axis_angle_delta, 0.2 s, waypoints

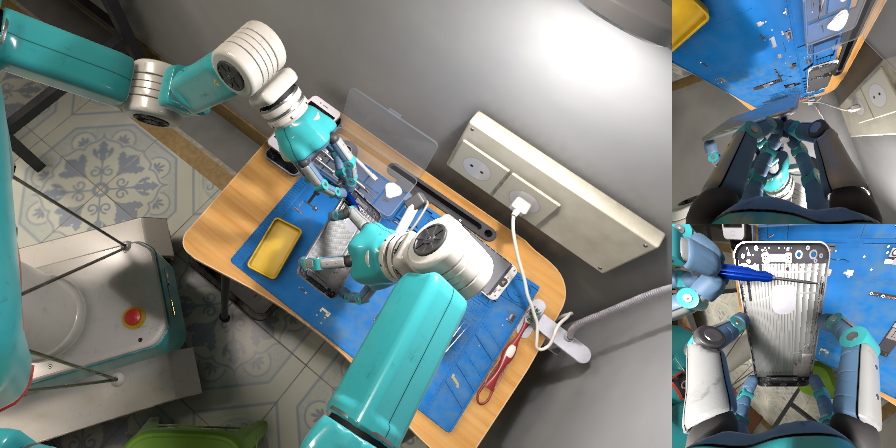R 571 -142 130, -39 41 -82, -12 -91 -40, 96, tips 0 -55 124, 53 0 124, 0 54 123, -56 0 124. L 600 -54 162, 40 -62 -67, 57 74 -35, 3, tips 0 8 122, 8 0 123, 0 -8 123, -9 0 123. Base. Camera 474 -329 785, 15 33 -93, 95 -30 5

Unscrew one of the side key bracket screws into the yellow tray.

right position: 0.0 0.0 0.0; gripper: 8.1; thumb: 0.0 1.6 0.0; index: -2.7 0.0 -0.3; middle: 0.0 -2.9 -0.3; ring: 2.9 0.0 -0.2
left position: -0.1 0.3 0.3; rotation: -0.29 0.59 0.75 1.7; gripper: 0.0; thumb: 0.0 -0.9 -0.5; index: -1.4 0.3 -0.8; middle: 0.1 1.3 -0.7; ring: 1.5 0.3 -0.9
base: 0.0 0.0 0.0
